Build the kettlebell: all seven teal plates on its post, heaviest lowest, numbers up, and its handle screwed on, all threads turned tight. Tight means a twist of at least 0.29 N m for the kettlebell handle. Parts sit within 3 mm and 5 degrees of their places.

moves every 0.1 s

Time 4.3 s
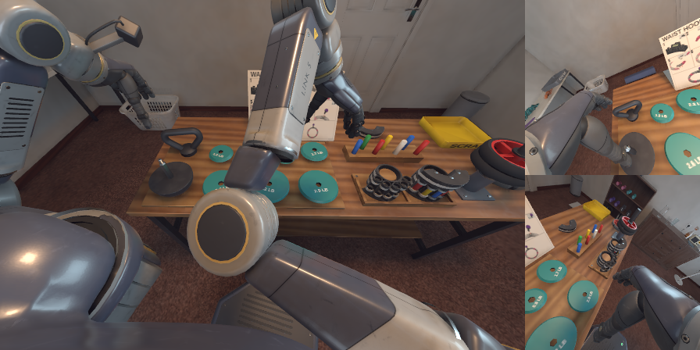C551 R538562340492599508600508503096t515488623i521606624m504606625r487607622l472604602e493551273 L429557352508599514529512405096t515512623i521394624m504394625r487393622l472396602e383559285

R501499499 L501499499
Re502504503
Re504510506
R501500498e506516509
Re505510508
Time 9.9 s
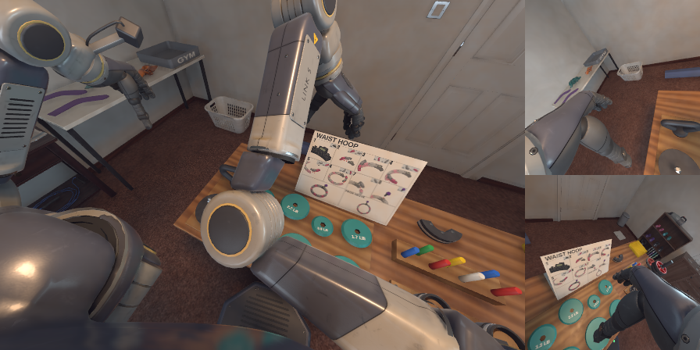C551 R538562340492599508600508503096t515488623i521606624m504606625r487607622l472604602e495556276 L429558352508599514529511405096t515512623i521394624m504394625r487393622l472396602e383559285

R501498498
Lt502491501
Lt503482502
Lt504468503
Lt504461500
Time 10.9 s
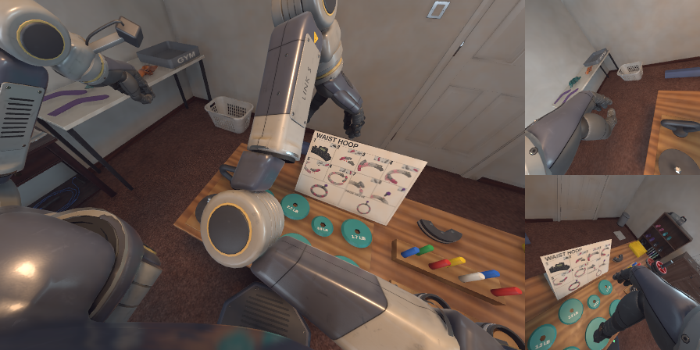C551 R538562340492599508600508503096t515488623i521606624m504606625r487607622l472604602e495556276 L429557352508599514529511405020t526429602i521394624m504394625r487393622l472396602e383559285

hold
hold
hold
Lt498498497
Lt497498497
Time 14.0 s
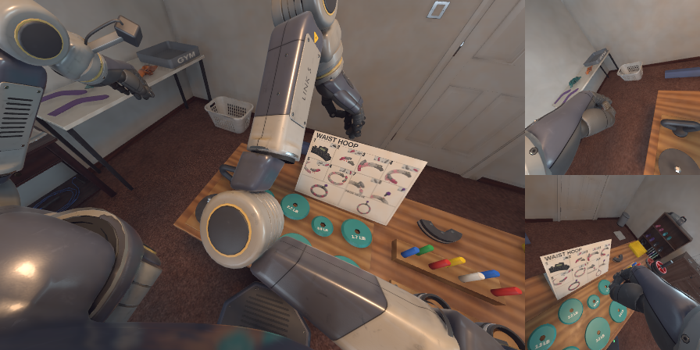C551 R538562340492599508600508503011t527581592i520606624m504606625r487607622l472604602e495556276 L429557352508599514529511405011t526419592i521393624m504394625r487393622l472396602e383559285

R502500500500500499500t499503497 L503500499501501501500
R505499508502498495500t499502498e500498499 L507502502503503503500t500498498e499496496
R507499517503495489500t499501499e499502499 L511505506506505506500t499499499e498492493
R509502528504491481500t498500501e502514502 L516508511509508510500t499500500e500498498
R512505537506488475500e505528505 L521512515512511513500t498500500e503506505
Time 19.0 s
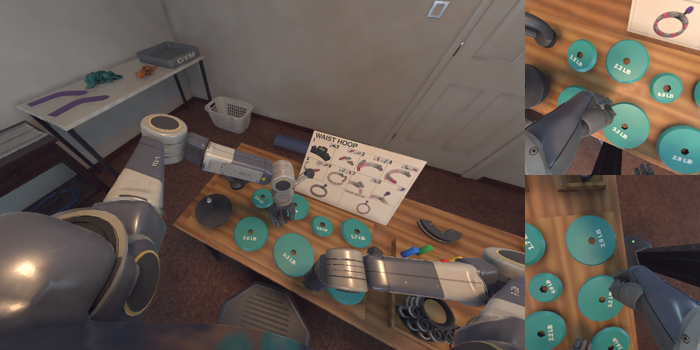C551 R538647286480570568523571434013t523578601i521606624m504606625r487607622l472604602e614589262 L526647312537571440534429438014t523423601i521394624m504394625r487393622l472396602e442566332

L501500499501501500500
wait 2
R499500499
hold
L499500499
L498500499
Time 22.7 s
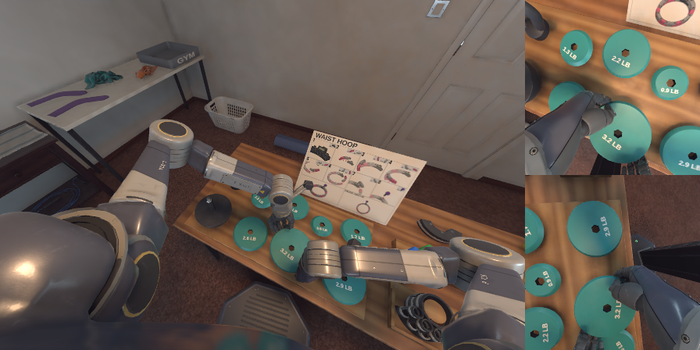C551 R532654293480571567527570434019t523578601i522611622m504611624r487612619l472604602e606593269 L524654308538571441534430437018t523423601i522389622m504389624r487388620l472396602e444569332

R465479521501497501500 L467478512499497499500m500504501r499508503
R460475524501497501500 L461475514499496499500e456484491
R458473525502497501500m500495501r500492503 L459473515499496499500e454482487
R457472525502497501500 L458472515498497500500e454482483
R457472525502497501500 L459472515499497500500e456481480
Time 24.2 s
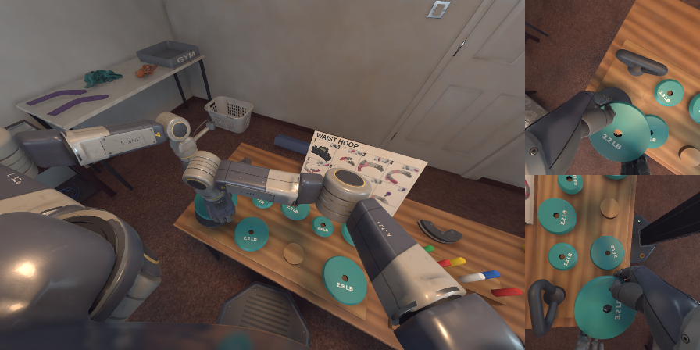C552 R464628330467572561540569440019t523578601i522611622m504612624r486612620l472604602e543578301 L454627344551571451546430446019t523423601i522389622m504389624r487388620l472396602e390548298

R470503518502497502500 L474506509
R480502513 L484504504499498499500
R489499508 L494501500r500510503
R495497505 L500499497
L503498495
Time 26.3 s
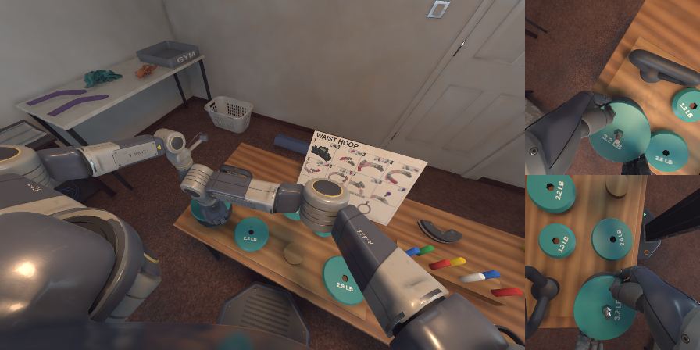C552 R457645334465571560541570442018t523578601i523611622m504611624r486610621l472604602e533583297 L446644347552570452547429447018t523423601i523389622m503390624r487390621l472396602e390559297

R501518499 L502520497
R502514498 L501515499
R503508497 L500510500i499505502
R504503496 L499504502i498503501m501504501r501505501
R505500495i499497501m500498501r501496501 L498501503i498503501m501503501r501504501
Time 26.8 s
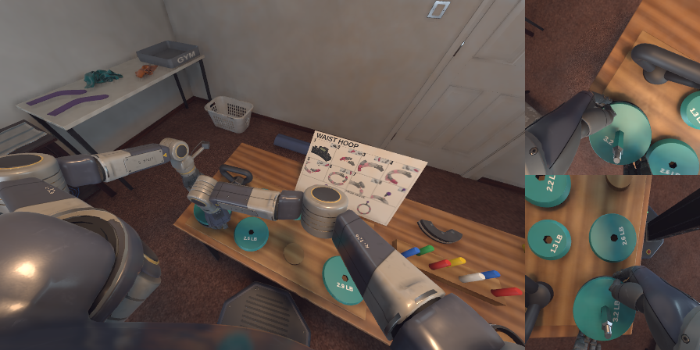C552 R458653333464571561541571442015t523578601i523607624m504608624r486607622l472604602e535587296 L445653349552570451547429448015t523423601i522392624m503392624r487393622l472396602e391564299

R505500494 L497501504m501500501
R506501494i499500500m500497501r501501499 L496500504i500499500m500497500
R506501492 L495499506i500499500
R506499493 L496499505m500501500r500498499
R505498494 L497498504m500502500
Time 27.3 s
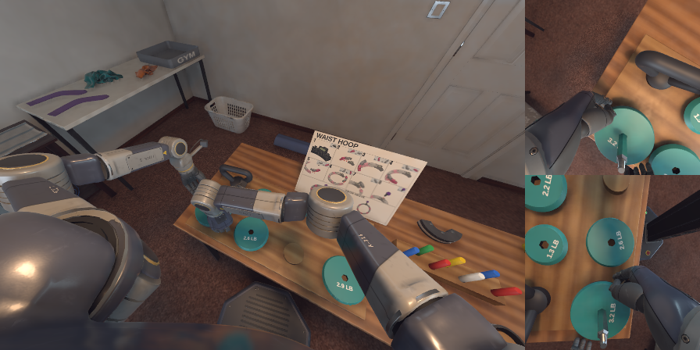C551 R461653330464571561540571442013t523578601i521606624m504606625r488607622l472604602e538588296 L443653352552570451547429448014t523423601i521395624m504392625r488396623l472396602e392565300

hold
R501499498 L500498500
hold
L500499499
R501499499
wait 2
R501498499
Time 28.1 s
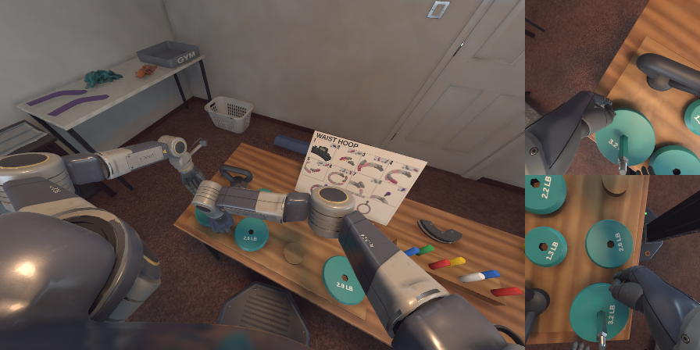C551 R461653329464571561540571442013t523578601i521606624m504606625r488607622l472604602e539588297 L442653353552570451547429448013t523423601i521396625m504394625r487393622l472396602e392565301

hold
hold
R501498499 L502497498
R503489498501499500500e502499501 L504487497500499501500
R506477497e507496503 L506476496
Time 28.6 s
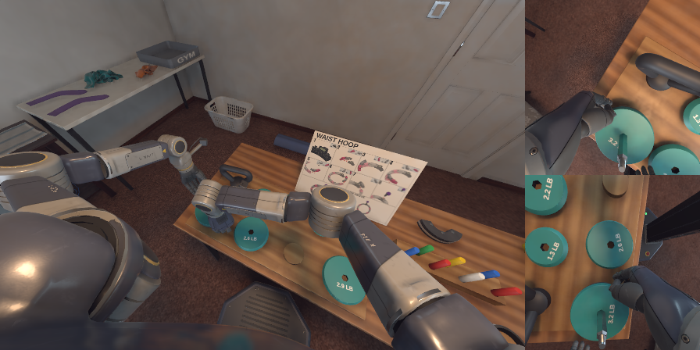C552 R462651329464570561541571443013t523578601i521606624m504606625r488607622l472604602e540588297 L443651352552570452548429448013t523423601i521396625m504394625r487393622l472396602e392564300

R509465496500499500500 L508465494501499500500
R511457495500498500500 L509457493501498500500
R514456494500497500500 L512455491500497500500
R519459492500496500500 L516458489499497500500
R527468490500495500500 L522468485499495500500
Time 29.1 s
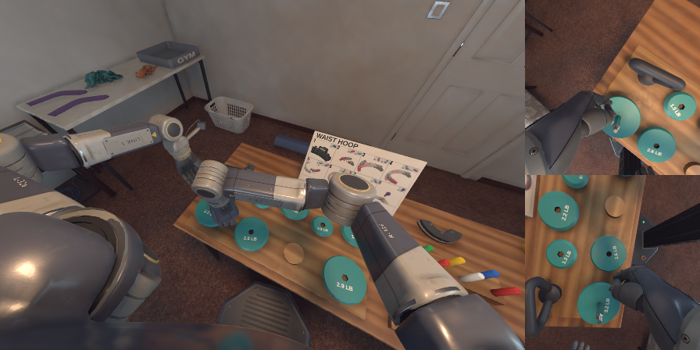C551 R468629326461570560544571445013t523578601i521606624m504606625r488607622l472604602e548581301 L449630349554571455550430450013t523423601i521396625m504394625r487393622l472396602e390550298

R535479487500494500500 L529478481500493500500
R542489484500492500500 L536488476500492499500
R547496482500490500500 L541496473500491499500
R548501482500490500500e550511487 L542500471500490500500
R548503482499490500500e549512482 L542502471499490500500
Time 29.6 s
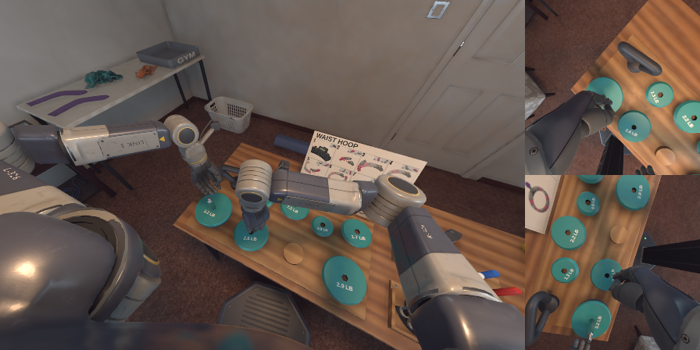C551 R491624318451570552552571453013t523578601i521606624m504606625r488607622l472604602e573583298 L468624336561571464558430459013t523423601i521396625m504394625r487393622l472396602e392544300

R547506482499490500500 L541506472499490500500
R546510482500491500500 L541510472500490500500
R546513482500491499500 L541513472500490500500
R545515483500491499500 L541515472500490500500
R545516483500491500500 L541515472500490500500
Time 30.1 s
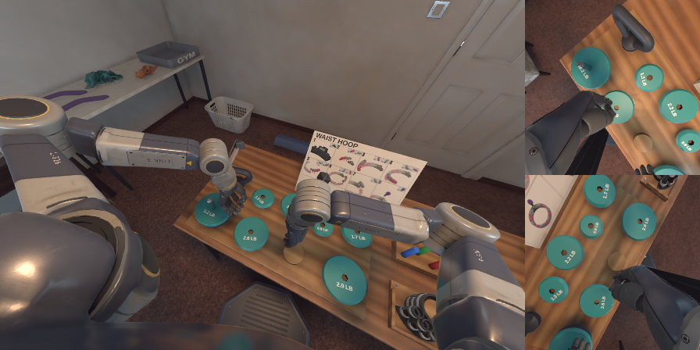C551 R516630308443570542560571463013t523578601i521606624m504606625r488607622l472604602e600587282 L491630322566571475564429470013t523423601i521396625m504394625r487393622l472396602e404546314

R544516483499491500500 L540515473500490500500
R544515483499491500500e538498448 L540516473500490500500
R544515483500490500500e534495443 L540516472500490500500
R544516483500490499500 L540516472500490500500
R544516483500491499500 L541516472500490500500e555531516
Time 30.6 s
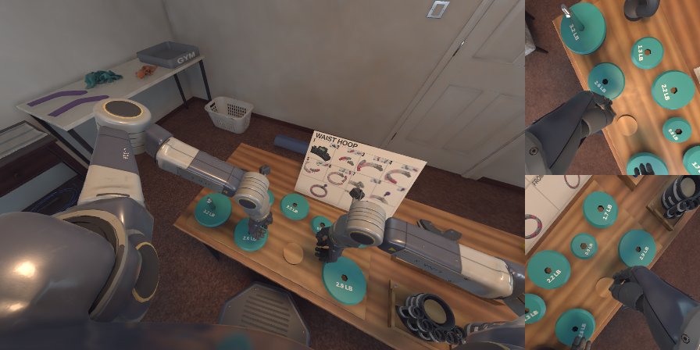C551 R540639299436570531565571474013t523578601i521606624m504606625r488607622l472604602e620584252 L514639307570571488569429483013t523423601i521396625m504394625r487393622l472396602e430556330

R543516483500491500500 L540516473500490500500e555531510
R543516483499491500500 L540515473500490500500e557527504
R543516483499491499500 L541515472499490500500e556525499
R542515484500490499500 L541516472499490500500
R541515484500490499500 L541516472500490500500
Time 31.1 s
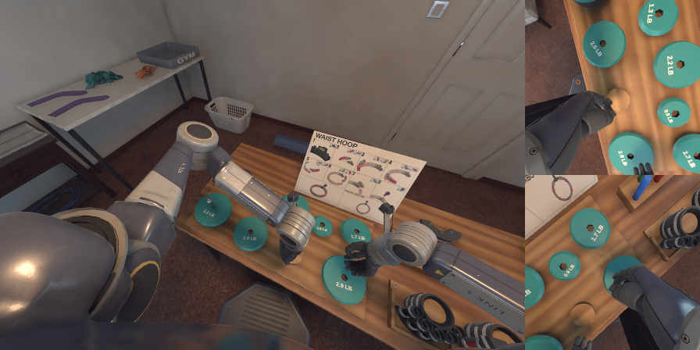C551 R564648289431570519569571486013t523578601i521606624m504606625r488607622l472604602e626574224 L537648293570571500571430496013t523423601i521396625m504394625r487393622l472396602e462572331

R540515483500490499500 L540515472500491499500
R537514484500491500500e497489474 L536514475500492499500
R532512487500493500500e496495480 L531512478500493500500
R522508490500495499500 L522508484500495500500
R512505494500496499500 L513505490500497499500
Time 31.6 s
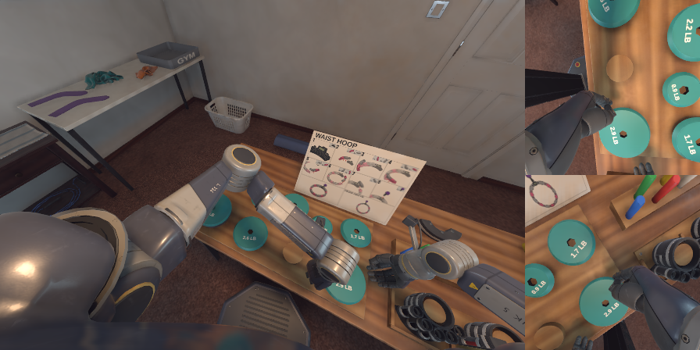C551 R582655281429570509570571496013t523578601i521606624m504606625r488607622l472604602e624568211 L555656281569571511571430507013t523423601i521396625m504394625r487393622l472396602e485580321

R505502497 L506502495500498499500
R502500498 L502501498
hold
hold
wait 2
R498500500
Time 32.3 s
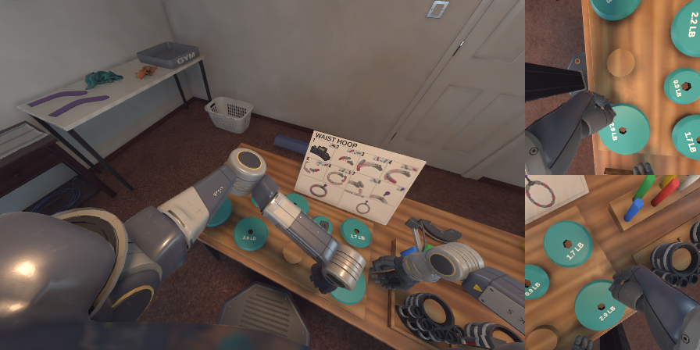C551 R585656280429570507570571497013t523578601i521606624m504606625r488607622l472604602e624568210 L558656279570571512570429508013t523423601i521396625m504394625r487393622l472396602e487581320

R497500500 L497499500
R497500500
hold
hold
R498506499 L499506500
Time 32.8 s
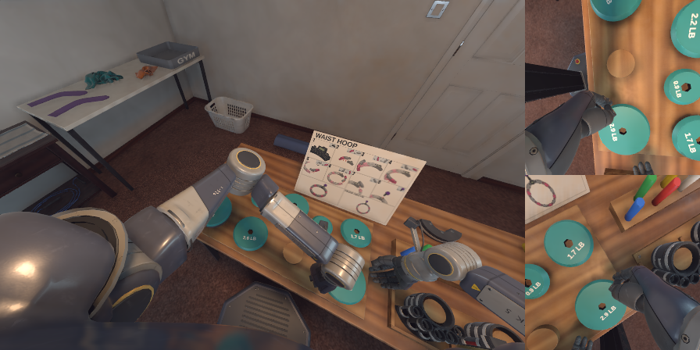C551 R584656281429570507570571497013t523578601i521606624m504606625r488607622l472604602e625568210 L557656280570571512570429508013t523423601i521396625m504394625r487393622l472396602e487581320

R496513499500499500500 L500514500
R496517500 L500517500
R496517500 L501517500
R495513499 L501514499
R495508499 L502508499
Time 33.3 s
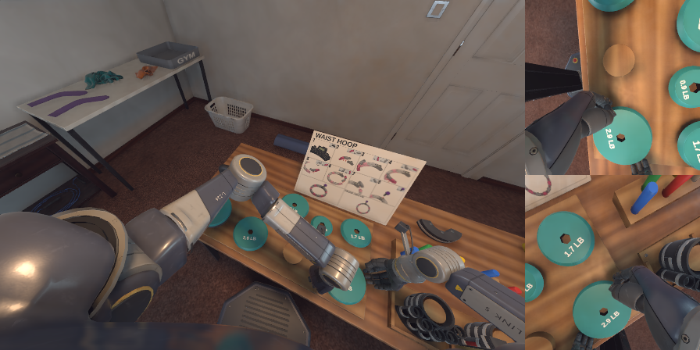C551 R583664281429570506570571498013t523578601i521606624m504606625r488607622l472604602e624573212 L558664280570571512570429508013t523423601i521396625m504394625r487393622l472396602e488585318

R493504499 L505503499
R491500499 L508501499
R489499499 L509500500
R489498499 L509498500
R490494499i500498501 L508494500
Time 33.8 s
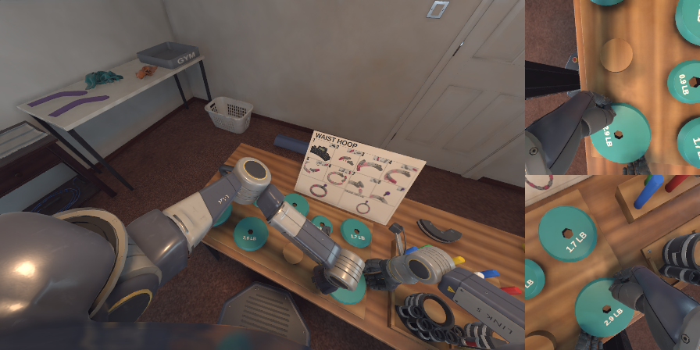C551 R579665281430571507571570498016t523578601i522609623m504608625r488610621l472604602e624574214 L562666280569572512571431508015t523423601i521393624m504393624r487391621l472396602e491585316

R491490499m500497501r500497501 L507489500i500503501m500502501
R491483499i500496502 L505482500501500497500i500503501m500503501r500503501
R491477499501500501500m500495501e500493493 L504477499
R492480499e500494493 L504478499501500498500i500504502
R492485499501500502500m500495501r499494502e500495496 L504483499r500505502
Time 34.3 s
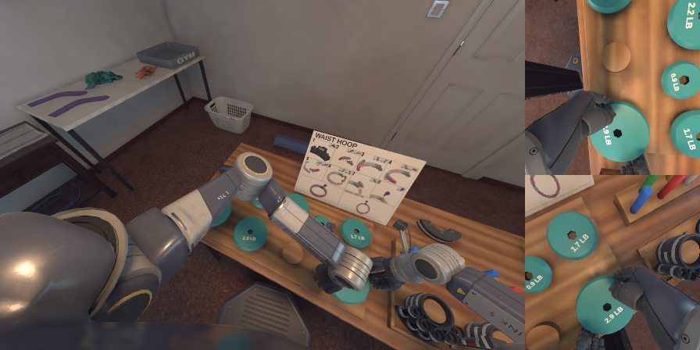C551 R578658280431572507572570498019t523578601i522611622m504611624r487612620l472604602e624571212 L562659280569572513571430507018t523423601i522390622m504390624r487388620l472396602e491582317

R493491499e500497500 L504490500m500504501
L504494500i500506502
Ri500494503 Lr499507502
hold
Rr500493502 Li501506503
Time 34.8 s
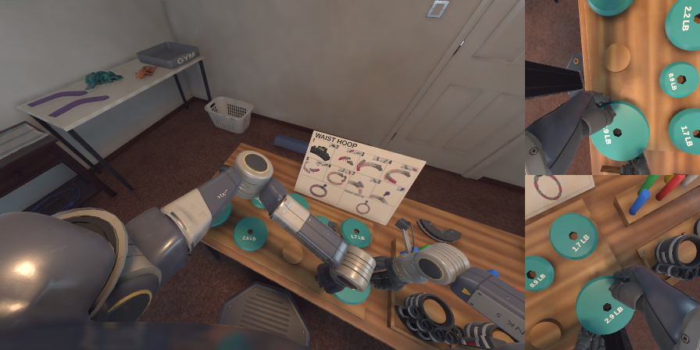C551 R578657280430571507571570498019t523578601i522611622m504612624r487612620l472604602e624570211 L562657279569572513571430507019t523423601i522389622m504389624r487388620l472396602e491581317

L503496500m500504501
R491497500 L501496501r500507503
R484494504m500496501 L494493505
R474491509500501501500r499494502 L484490510
R463488515i500494502 L473487517500500498500r500508502
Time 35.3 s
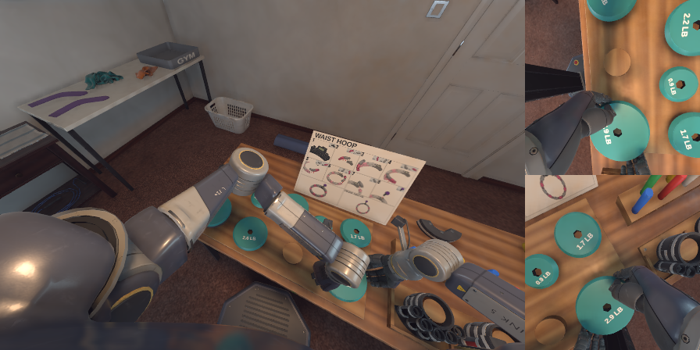C551 R574655282430571508571570498018t523578601i522610622m504611624r487611620l472604602e625571215 L558656282569572513571430506019t523423601i523389622m504388624r487388620l472396602e487580320

R455486518500501502500r499493502 L465484520500501498500
R450484520501502502500e499520541 L461483522501501498500
R448484520i500495502e495522547 L460483523501501499500
R448483520500501502500m500497500r500494502e491521553 L460482524500501499500m500504501
R448483521500502502500 L459482523500501498500m500503501r500508503
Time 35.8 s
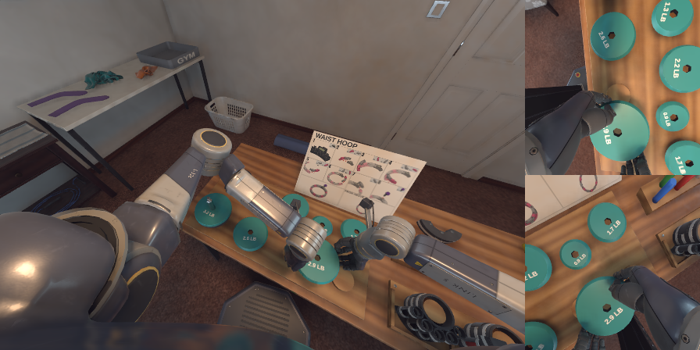C551 R552648294431571510571570497017t523578601i522610623m504610624r487610620l472604602e624580238 L536649293569572511572430504019t523423601i523389622m504388624r486388620l472396602e464573330

R448483521m500498500 L459483523500501498500
R448483520500501502500 L459483523500502498500
R448483520500502502500r500493503 L459482522r500509503
R448483520501502502500e467510552 L459482522501501499500
R448483520 L459483522501501499500
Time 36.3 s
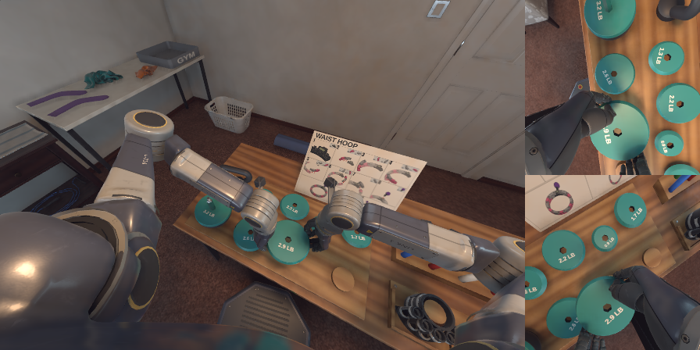C552 R528640306432572512572569494018t523578601i523610622m504611624r487611620l472604602e612586268 L512640306569571509572430502019t523423601i523388622m504388624r486388620l472396602e432561330

R449483520500501502500 L459483522500501498500m500503500
R449483520500502502500r500492502 L459483522500502498500r500510503
R449483520501502503500 L459483522
R450483521 L460483521500501498500
R451483520500502502500 L461483521501502498500r501510503
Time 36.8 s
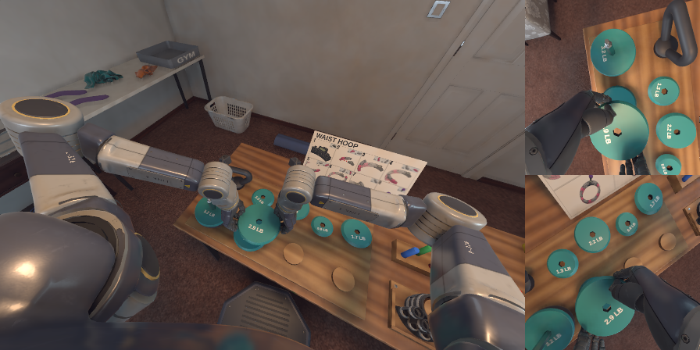C552 R506634317432572514571570493018t523578601i523610622m504611624r487611620l472604602e590583290 L489634317570571508571430500019t523423601i523388622m504388624r486388620l472396602e403546313

R451482520 L461483521
R450483520501501503500e453491521 L460483522500501499500e469491457
R450485521501502503500e452492517 L460486522500502499500e473499459
R450488520e451490514 L460489521
R450491520501501502500m500498500e450490510 L460493521501501498500
